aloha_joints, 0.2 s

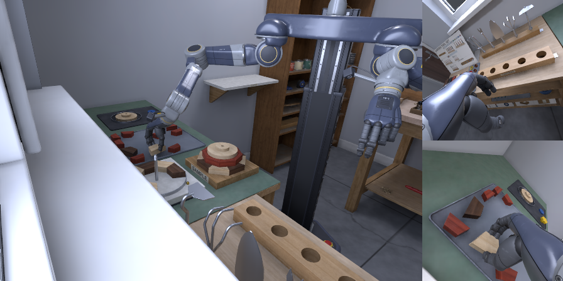R joints 72 80 -112 84 49 -86 123, 414 -522 42, 0 0 -100, -18 -98 0, 33, tips 15 23 124, 24 72 125, 6 72 125, -10 41 58, -21 40 53. L joints 60 77 -74 130 56 -94 61, 409 187 233, 0 0 -100, -100 0 0, 52, tips 15 -14 124, 24 -80 125, 7 -80 125, -10 -40 66, -22 -39 60. Torso joints 567. Base. Camera 1171 147 533, -79 -44 -42, -50 87 4
[1.047, 1.349, -1.284, 2.273, 0.986, -1.645, 1.064, 0.54, 0.015, -0.014, 0.124, 0.024, -0.080, 0.125, 0.007, -0.080, 0.125, -0.010, -0.040, 0.066, -0.022, -0.039, 0.060, 1.256, 1.402, -1.958, 1.459, 0.857, -1.497, 2.153, 0.35, 0.015, 0.023, 0.124, 0.024, 0.072, 0.125, 0.006, 0.072, 0.125, -0.010, 0.041, 0.058, -0.021, 0.040, 0.053, 0.567, 0.000, 0.000, 0.000]

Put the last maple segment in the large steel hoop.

[1.049, 1.347, -1.286, 2.273, 0.983, -1.644, 1.063, 0.54, 0.015, -0.014, 0.124, 0.024, -0.080, 0.125, 0.007, -0.080, 0.125, -0.010, -0.041, 0.066, -0.021, -0.039, 0.060, 1.249, 1.479, -1.900, 1.513, 0.926, -1.566, 2.135, 0.19, 0.020, 0.065, 0.106, 0.021, 0.049, 0.118, 0.005, 0.049, 0.115, -0.010, 0.042, 0.057, -0.021, 0.041, 0.052, 0.567, 0.000, 0.000, 0.000]
